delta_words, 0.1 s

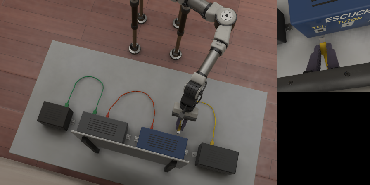R 186 1457 287, -18 80 -57, -97 -3 26, 14. Base. Camera 1509, -1 95 30, 100 1 0

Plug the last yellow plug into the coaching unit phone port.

R left 1 near 4 tipaway 0 close 14
